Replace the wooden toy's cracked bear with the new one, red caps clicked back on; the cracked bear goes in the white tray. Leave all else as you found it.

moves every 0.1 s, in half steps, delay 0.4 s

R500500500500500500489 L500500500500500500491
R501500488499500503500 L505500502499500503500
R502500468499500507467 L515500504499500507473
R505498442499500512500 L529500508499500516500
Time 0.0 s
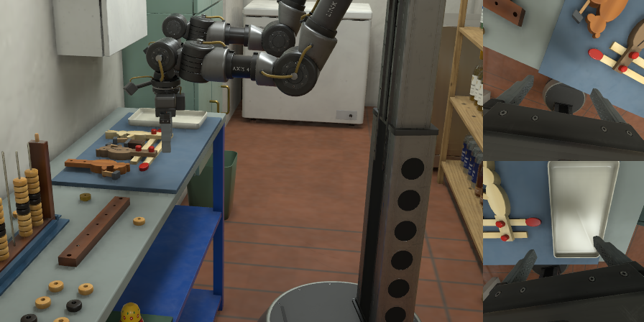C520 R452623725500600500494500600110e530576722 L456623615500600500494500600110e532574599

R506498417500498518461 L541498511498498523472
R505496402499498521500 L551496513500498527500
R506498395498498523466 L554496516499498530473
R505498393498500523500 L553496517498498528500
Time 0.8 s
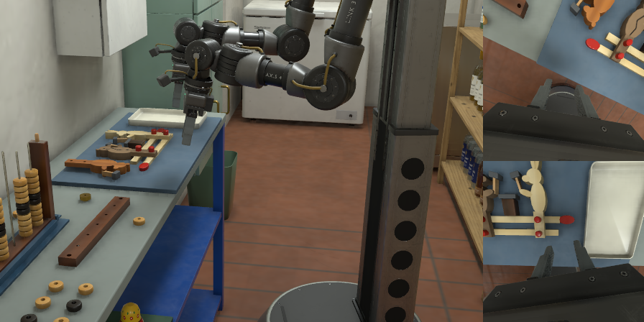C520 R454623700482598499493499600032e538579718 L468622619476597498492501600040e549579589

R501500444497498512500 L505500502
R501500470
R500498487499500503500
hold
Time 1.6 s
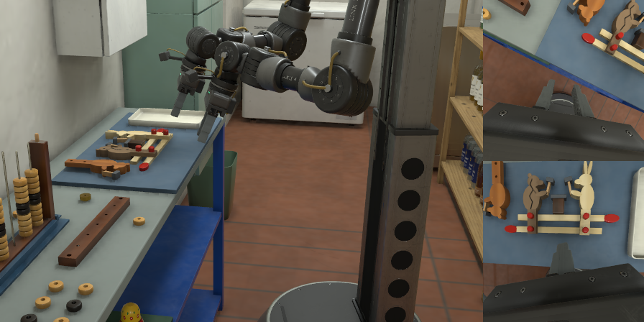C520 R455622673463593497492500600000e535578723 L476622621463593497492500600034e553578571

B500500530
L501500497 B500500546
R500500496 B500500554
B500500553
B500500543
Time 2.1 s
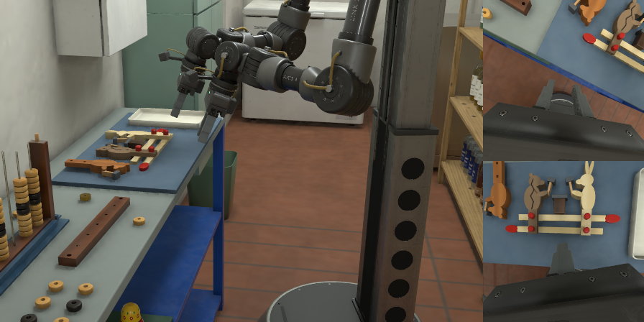C520 R455622670463593496489500599000e532578721 L477622619463593496489500599034e557578569

B500500527
R500500504 B503500510
R500500504 B514500500
B529500498
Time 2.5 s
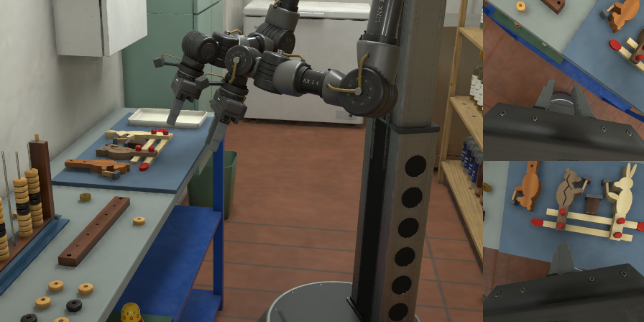C520 R454622649464593491474500597000e523578713 L484622602464593491474500597034e571578566

B542500499
B548500499
L492504497 B545500500
B535500500
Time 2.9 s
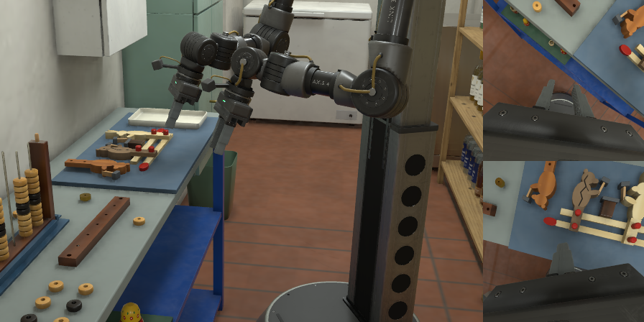C520 R452622645464593489471500596000e516578710 L483621599464593489471500596034e566578564

B519500500
B505500495
B499500484
B499500469
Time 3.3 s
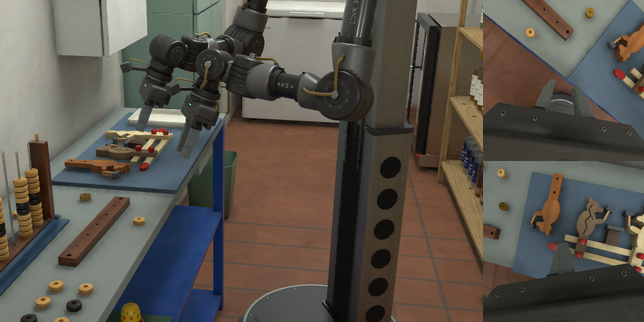C520 R430623638465593490471500596000e498578705 L462623593465593490471500596034e548578560

R495502504 L495502503 B500500455
B500500443
B500500434
B500500430
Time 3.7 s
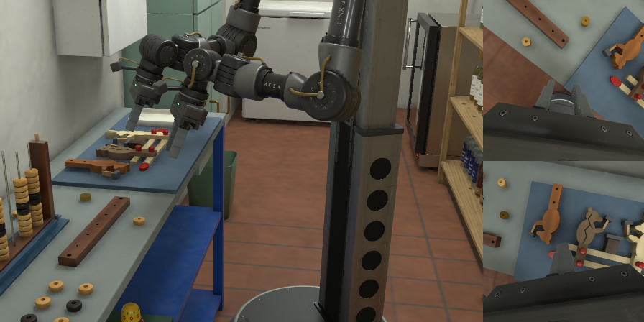C520 R429622641464593490473500596000e498578706 L460622595464593490473500596034e545578560

B500500430
B500500434
B500500442
B500500452
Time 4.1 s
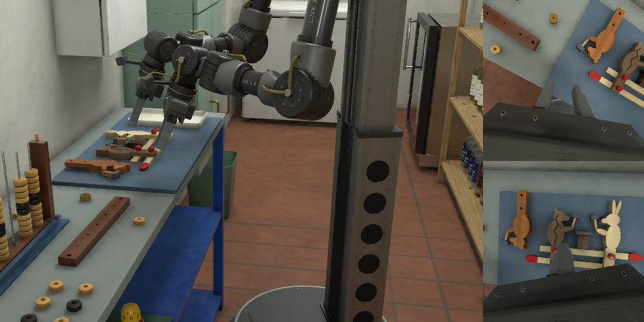C520 R429623662463593496489500599000e508578715 L451622612463593496489500599034e530578563

B500500464
B500500478
R501498497
L500500496
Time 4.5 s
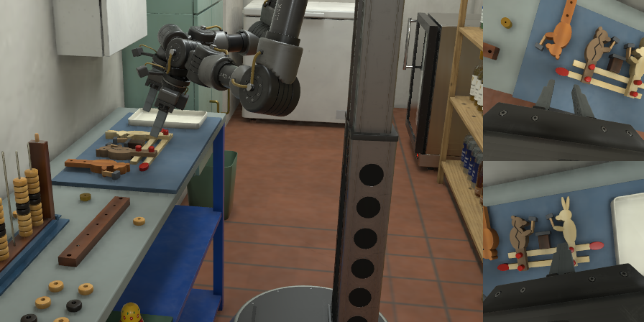C520 R434622688463593504509500600000e522578724 L446622634463593504509500600034e513578570

hold
hold
hold
hold
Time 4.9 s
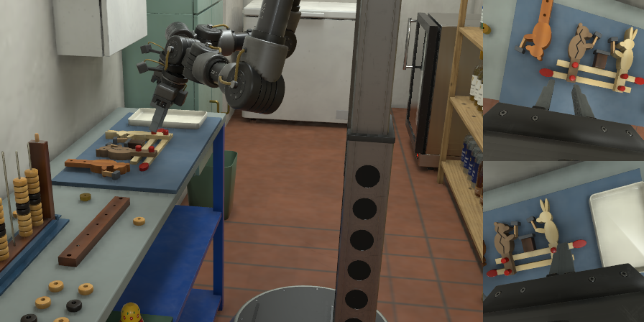C520 R438622697463593506517500599000e528578726 L445622642463593506517500599034e507578574

R492512493 L495510509
R483526484 L489522519
R474538475 L485536528
R472544474 L481540534
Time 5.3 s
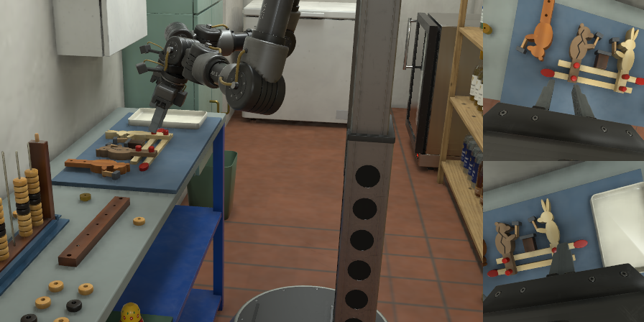C520 R437622697463593506516500599000e527578726 L445622642463593506516500599034e507578573

R475538477 L484534532
R485528483 L492524524
R493512490 L496512511
hold
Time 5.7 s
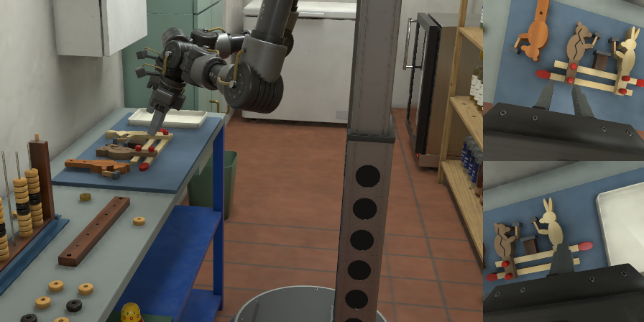C520 R434627694463593506516500599000e524577723 L443626645463593506516500599034e506578577

hold
hold
hold
hold
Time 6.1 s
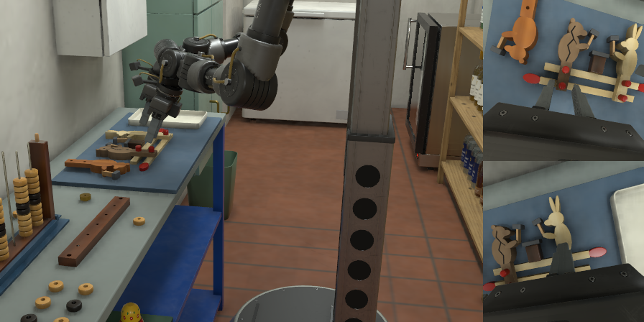C520 R430633690463593506516500599000e521576719 L441632650463593506516500599034e504578582

R500516500
R500530500498500501500
R500532500
R500526500
R500520500
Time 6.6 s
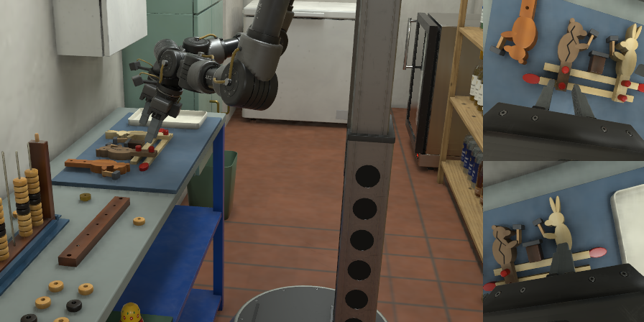C520 R430634690463593506516500599000e521576719 L441632650463593506516500599034e504578582

R498516501
R498520501
R496526502
hold
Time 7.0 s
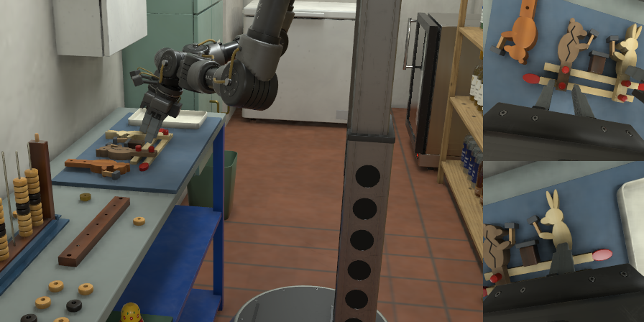C520 R430640690463593506516501599000e521576717 L441632650463593506516500599034e504578582

hold
hold
hold
hold
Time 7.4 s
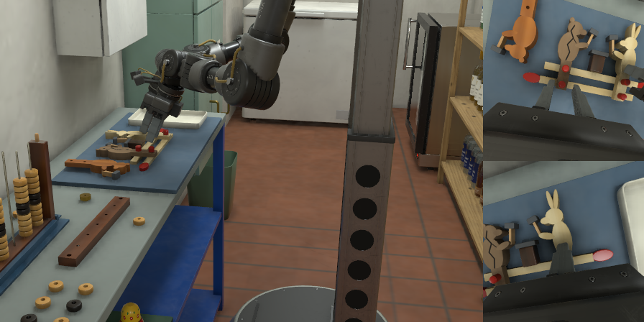C520 R430640690462592506516501599000e520576717 L441632650463593506516500599034e504578582

hold
hold
L491504500
L489504501
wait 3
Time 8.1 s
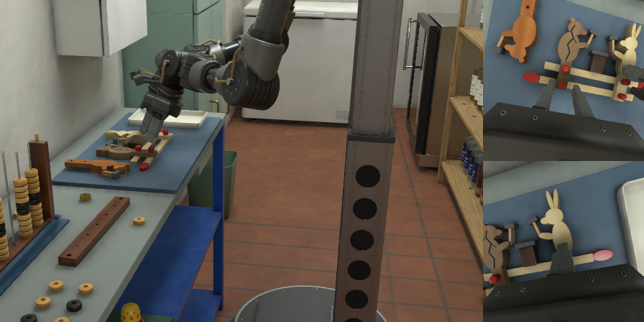C520 R430640690462592506516500599000e520576717 L441632650463593506516500599034e504578582

L496514500
L496526500
L496532500
L496530500
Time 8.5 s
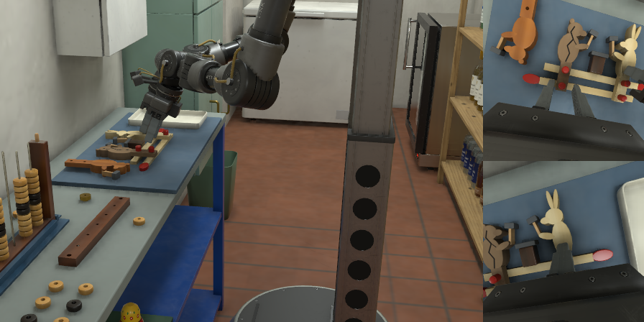C520 R430640690462592506516500599000e520576717 L441632650463593506516500599034e504578583

L496524500
L496516500
L495508503
hold
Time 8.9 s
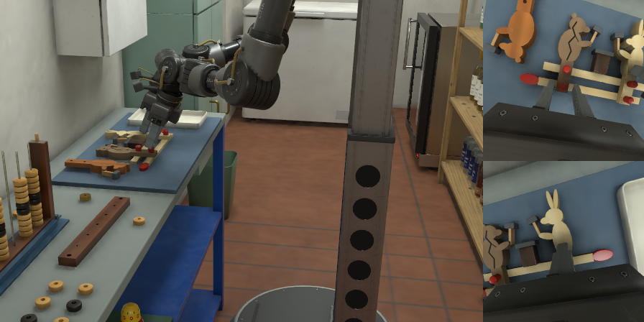C520 R430640690462592506516500599000e520576717 L441637650463593506516500599034e505578583

hold
L496504500500500500466
hold
hold
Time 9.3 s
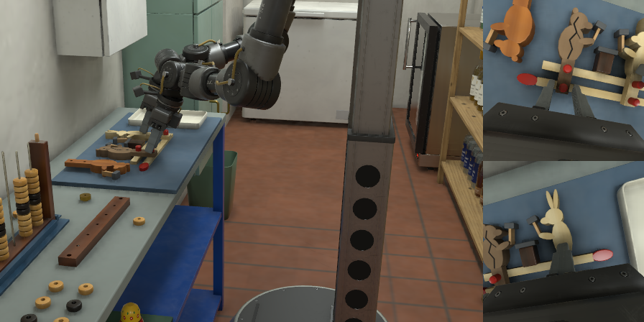C520 R430640690462592506516500599000e520576717 L441639650463593506516500599034e505579584

hold
hold
hold
hold
hold
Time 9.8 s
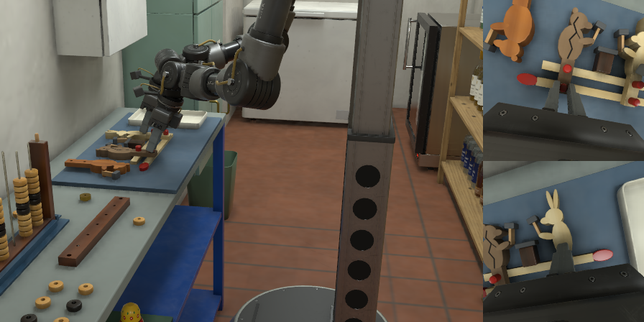C520 R430640690462592506516500599000e520576717 L441639650463593506516500599015e505579584

L496498500
L496492500
L494486501
L494484501
L494482501
L496482500
L496488500
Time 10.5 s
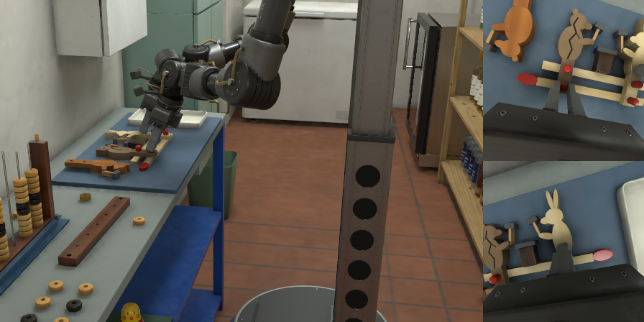C520 R430640690462592506516500599000e520576717 L441638650463593506516500599015e505578583

hold
hold
hold
L513504498
